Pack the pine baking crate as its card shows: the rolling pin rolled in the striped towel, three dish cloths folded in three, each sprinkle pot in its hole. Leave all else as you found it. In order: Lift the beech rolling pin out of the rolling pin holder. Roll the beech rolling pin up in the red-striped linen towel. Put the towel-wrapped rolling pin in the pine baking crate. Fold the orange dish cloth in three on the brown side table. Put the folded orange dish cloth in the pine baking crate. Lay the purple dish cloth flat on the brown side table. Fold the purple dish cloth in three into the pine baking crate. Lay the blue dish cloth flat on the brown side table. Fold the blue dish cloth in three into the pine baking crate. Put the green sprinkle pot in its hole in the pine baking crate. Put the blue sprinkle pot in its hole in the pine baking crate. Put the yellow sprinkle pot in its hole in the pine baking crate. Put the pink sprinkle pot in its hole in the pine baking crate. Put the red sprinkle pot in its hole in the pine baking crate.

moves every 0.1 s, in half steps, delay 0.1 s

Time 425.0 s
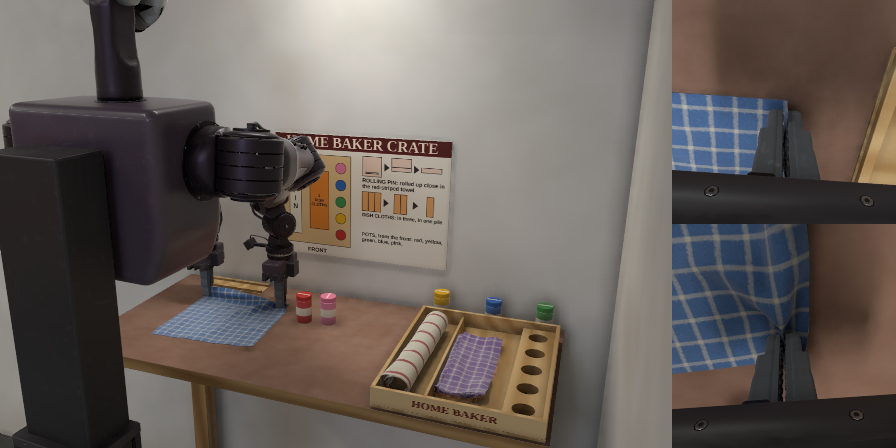C516 R465668630500600500536501593002e479564563 L415668649499600499536501593002e366556612

R504500499 L503504501502500499500
hold
hold
hold
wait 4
L501498497
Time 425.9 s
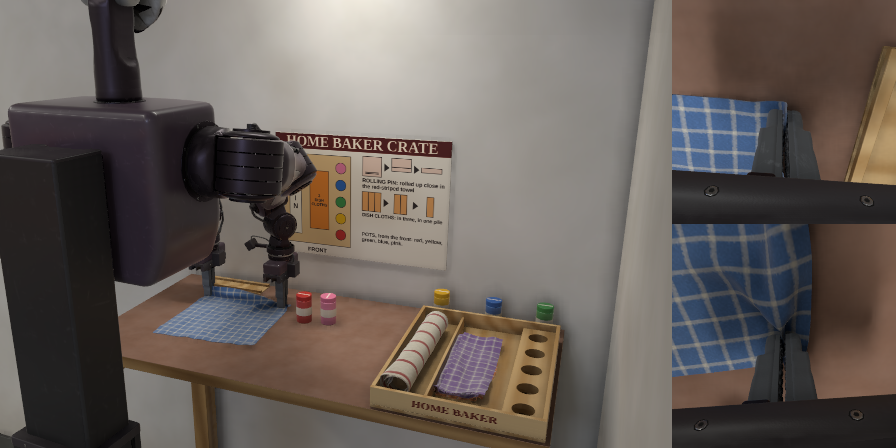C516 R465669631500600500536500593002e476566564 L415668650500600500536501593002e367556612

hold
hold
hold
hold
L501498497
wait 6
R501498493
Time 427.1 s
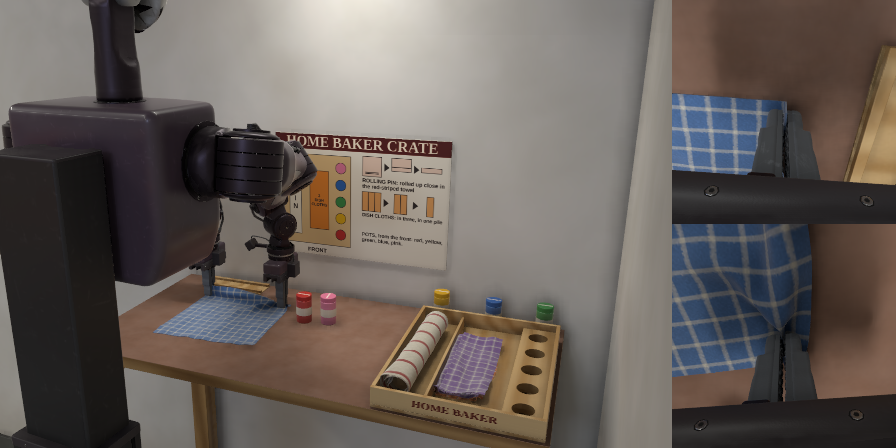C516 R466669631500600500536500593002e476566564 L415668650500600500536500593002e366556612

R501498493500500500534 L501498497500500500540
L501498497500500500540
L501498497500500500540
L500498496500500500540
L500498496500500500540
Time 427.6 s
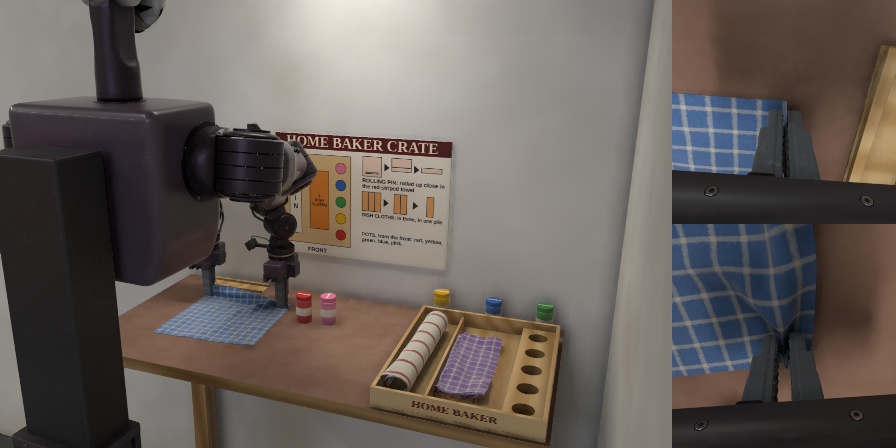C516 R466669631500600500536500593015e476566564 L415668650500600499536501593002e367556612

L499498498502500499540
L499498498502500499540
L500498496500500500535
hold
hold
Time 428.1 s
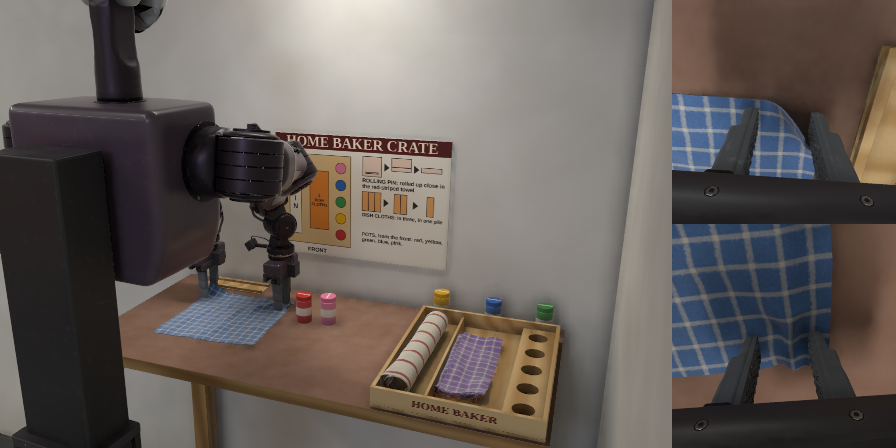C516 R465669631500600500536500593036e476566564 L415668650500600500536500593042e366556612

hold
hold
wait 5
R502498495 L502500499
R503496497 L501500504
R503492501 L502496506
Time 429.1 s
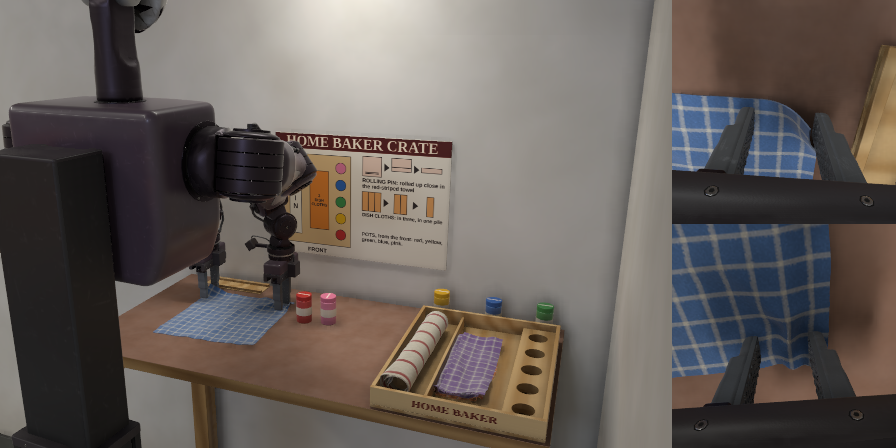C516 R466669631500600500536500593036e476566564 L416668650500600500536500593044e366556612

R503486503 L504486505
R502478499 L503478503
R504470494 L500472500
R503466490 L498470494
R501466487 L499468492
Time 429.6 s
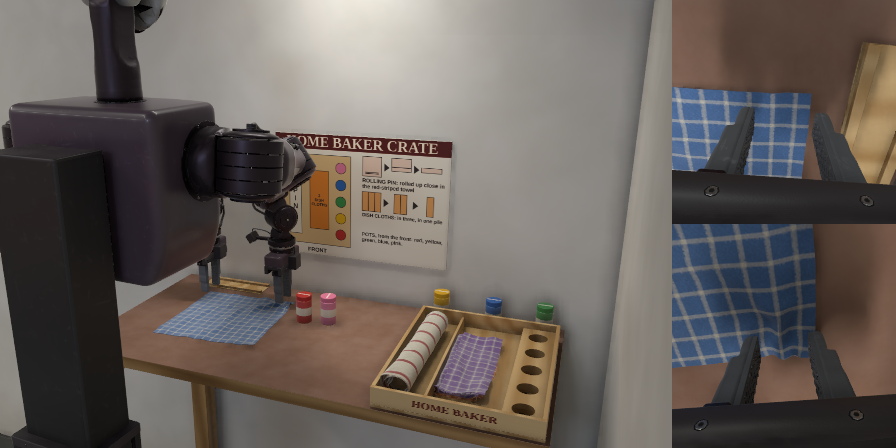C516 R466664633500600500536500593036e475564564 L416664652500600500535500593044e367554612

R501472487 L499472492
R499478487500498500500 L498478490501498502500
R497482486500496500500 L499482487
R498482484500496500500 L497484482500496500500
R496484478500496500500 L497484475
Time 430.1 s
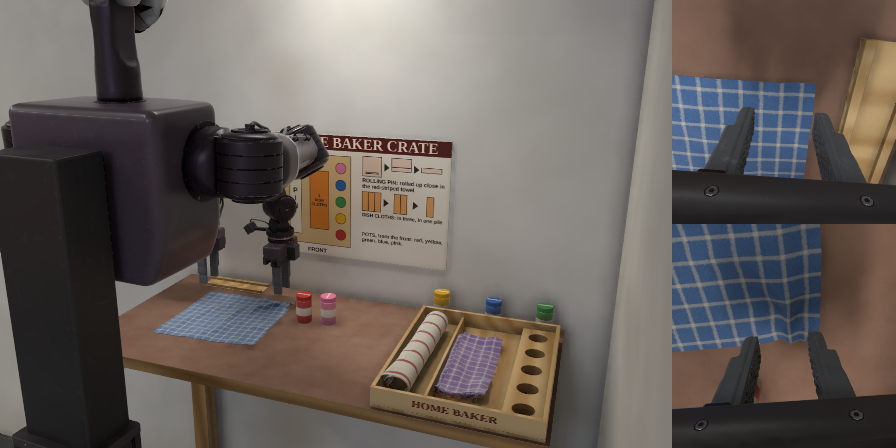C516 R466658631500600500534500594036e482558564 L416658650499600500535500594044e363550612

R492486475500496500500 L498484473500496500500
R492486475500496500500 L496486469500496500500
R493488473500496500500 L495490465500496500500
R491492471 L497492465500496500500
R491494473501498502500 L497494467
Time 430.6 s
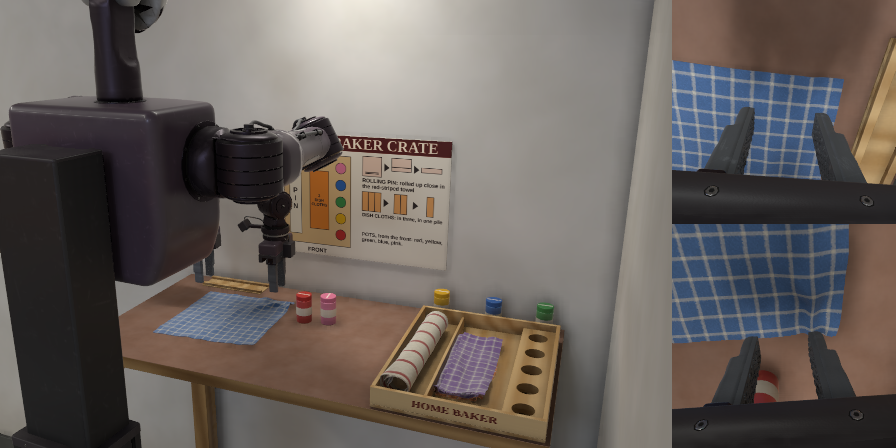C516 R463654625500600500530500595036e489554562 L414654642500600500531500595044e357548612

R494496479501496502500 L498496473500498500500
R498500486 L499498481e500496500
R499500492
L500498496
R500498496
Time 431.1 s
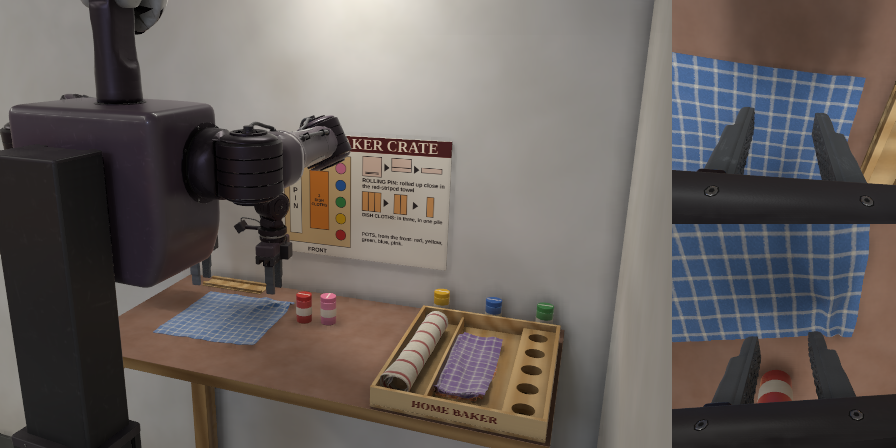C516 R462654622500600500529500596036e493553561 L414654637500600500529500596044e355547611

hold
L500498496500500500492
R500500496 L500502496
R499504496 L500506496
R496512495 L501512493
R496520495 L503518490
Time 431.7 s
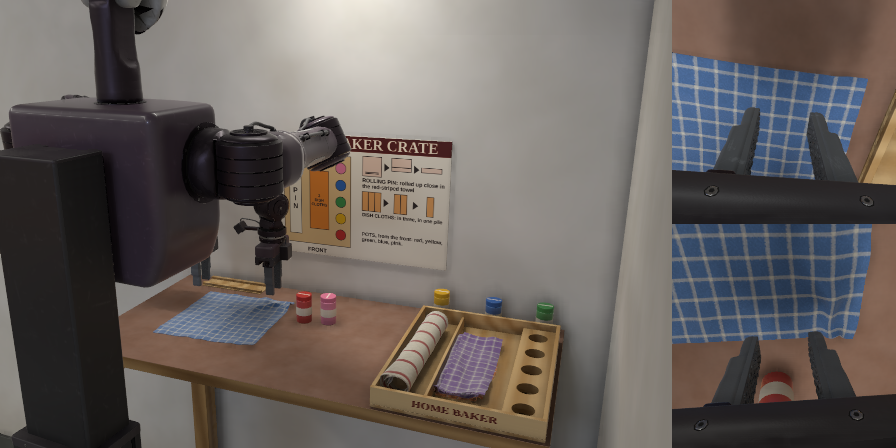C516 R461655621500600500529500596036e493553561 L414655637500600500529500596036e355547611

R496526495499502498500 L502524488
R495530493 L502530488
R495532493 L500532489
R497532493 L499532492
R501530491 L500530494
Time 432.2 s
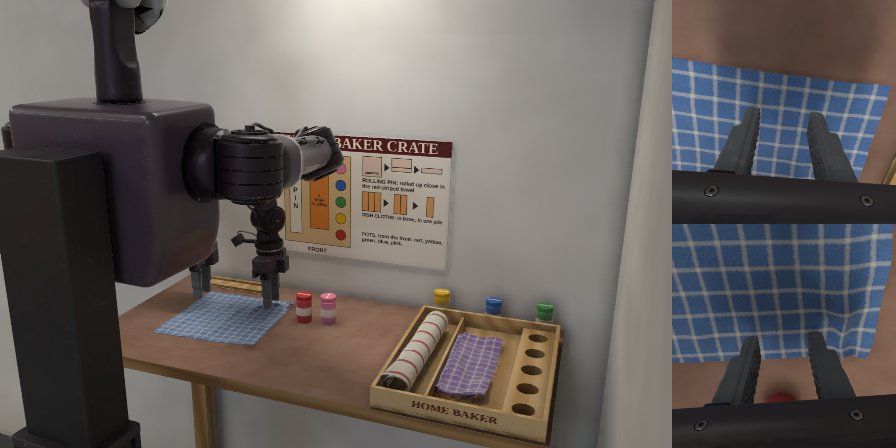C516 R460663621501600500529500596036e489558562 L414663635500600500529500596036e356552612

R500526494 L500526494
R500518496 L500518496
R500510496e487504501 L501510497
R500504496 L500504496
hold
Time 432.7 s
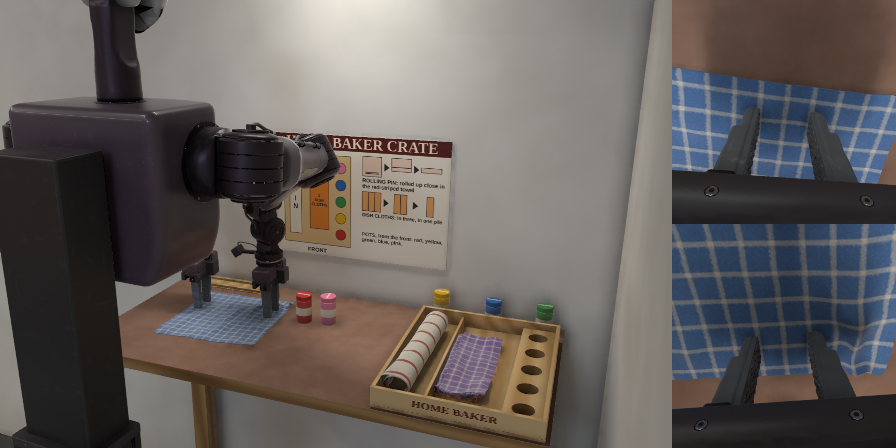C516 R459669620501600500529500596036e488562562 L414669634500600500529500596036e358555612

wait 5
R501498497
hold
hold
hold
R501500497 L501500497
R501504497 L501502497
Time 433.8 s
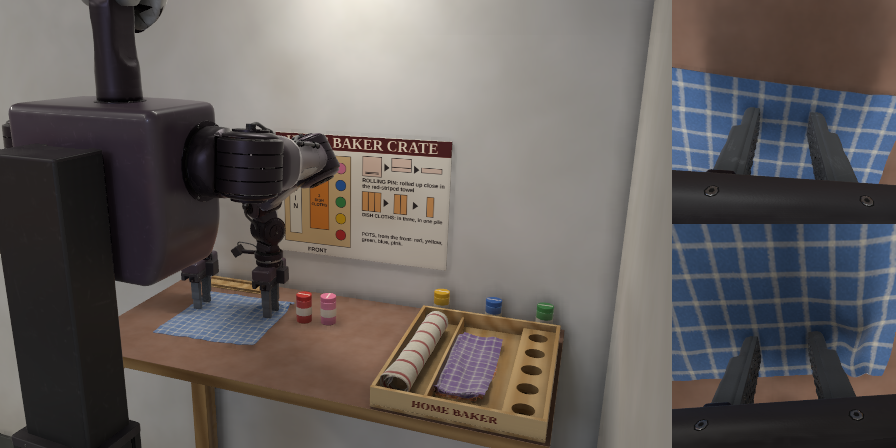C516 R459669620500600500529500596036e487562562 L414669634500600500529500596036e358555612

R500506496 L499504498
R500504496 L499504498
R502506495 L499506498
hold
hold
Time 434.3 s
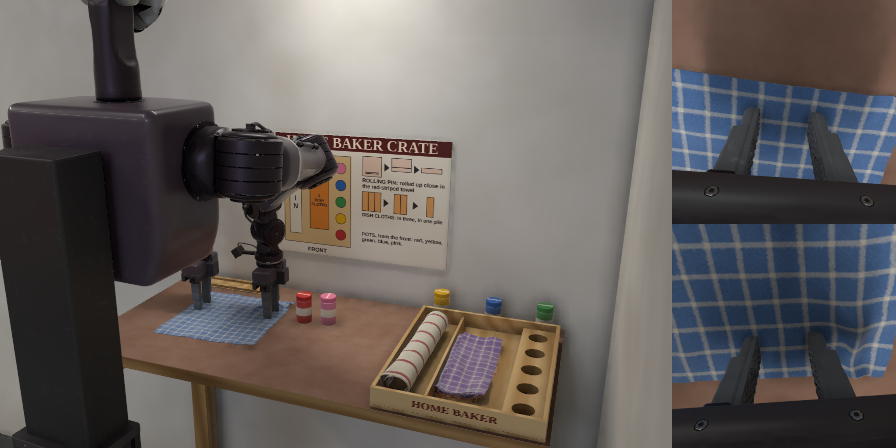C516 R459670620500600500529500596036e487562562 L414670634500600500529500596036e358556612

hold
L499504498
hold
hold
R500504496500500500495 L499504498500500500495
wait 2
L499502498
hold
R502506495500500500495 L499504496500500500495
R502504495
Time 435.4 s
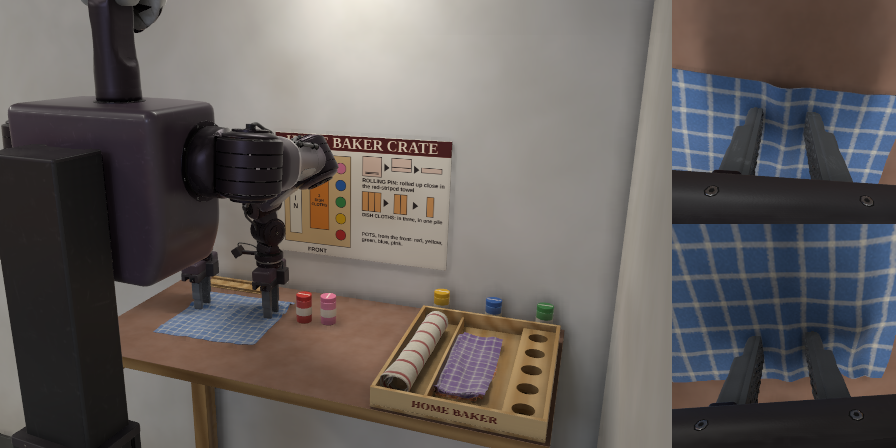C516 R459670620500600500529500596031e487562562 L414670634500600500529500596032e358556612

R502504495500500500495 L499504496500500500495
hold
R500504496500500500495 L501504497501500502495
hold
R500506496500500500495 L499506496500500500495
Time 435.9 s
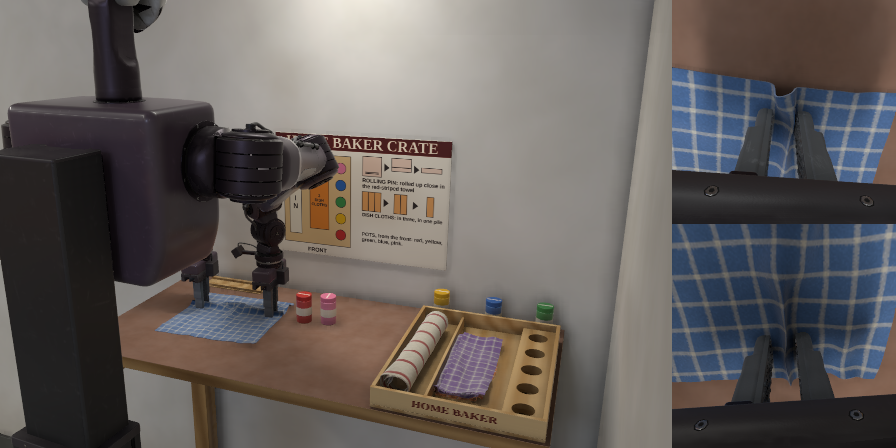C516 R459670620500600500530500596017e487562562 L414670634500600500529500596017e358556612

hold
R500504496500500500496 L499504496500500500496
hold
R501506497500500500497 L499504498498500501497
hold
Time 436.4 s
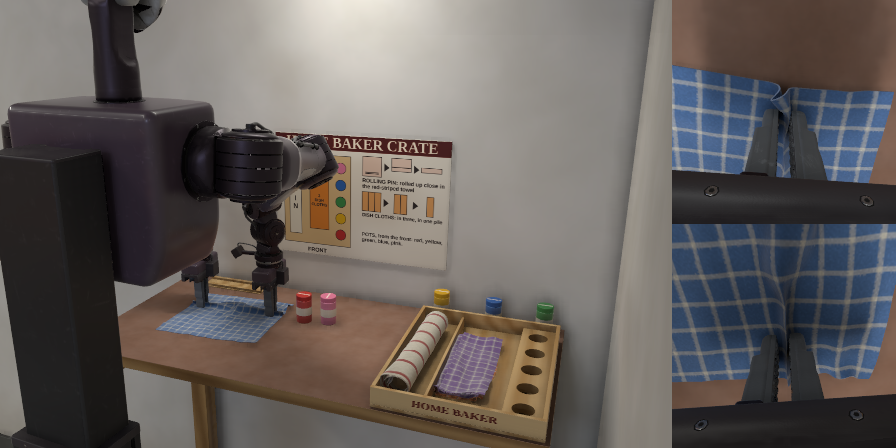C516 R459670620500600500530500596008e487562562 L414670634500600500529500596008e358556612

R502504495500500500497 L499506496
hold
L499506496500500500497
R500504496500500500504
hold
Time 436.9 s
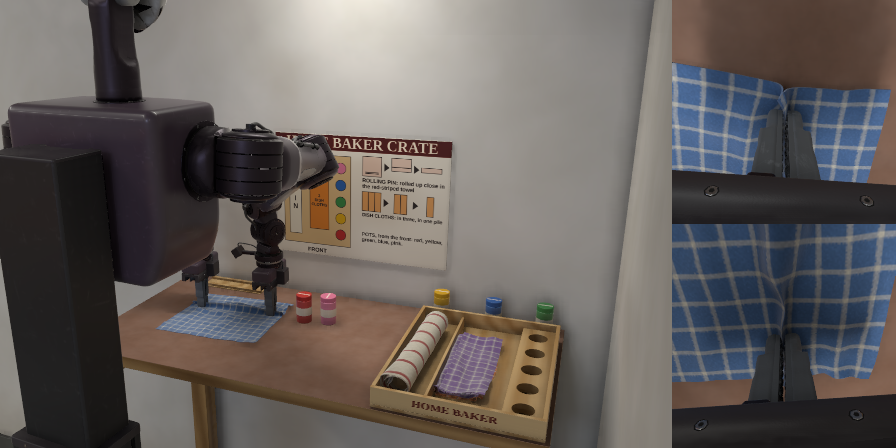C516 R459670620500600500530500596002e487562562 L414670634500600500529500596002e358556612

L499504496
R500506496 L499504496500500500504
hold
hold
R500504496
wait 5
R500506496
L499506496
hold
hold
hold
R502498495 L499498496
R502490495 L499490496
R500474496 L499474496
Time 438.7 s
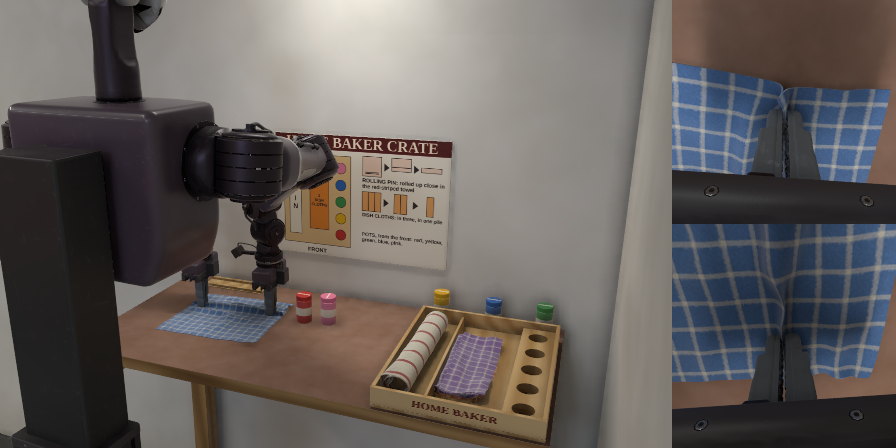C516 R460670620501600500530500596002e487562562 L414670634500600500529500596002e358556612

R500458496 L500458494
R500448494 L500448494
R501444491498500501500 L500442494501500502500
R501442493 L500442494
R501444493 L500444494
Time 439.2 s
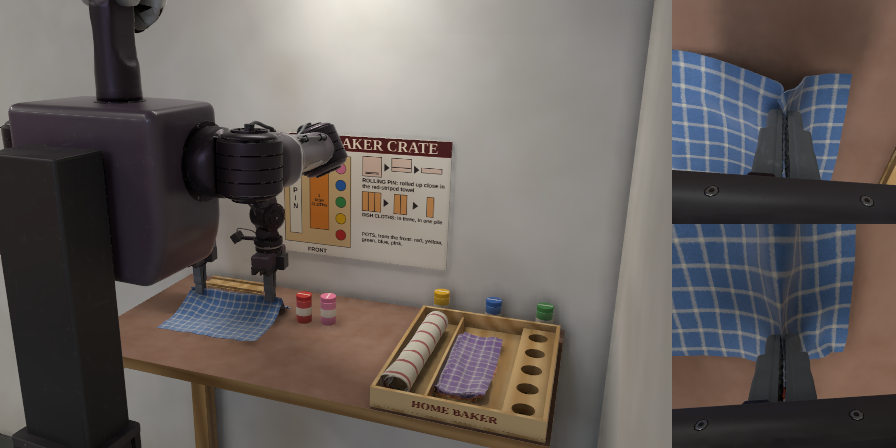C516 R459659620500600500530500595002e491556561 L413659634500600500529500596002e354550611

R498444490 L498444494500502500500e492468497
R496442489501502502500 L496444491
R494442485e509464494 L494442485
R493444481 L493442483498502501500
R491444478500502500500 L491444482
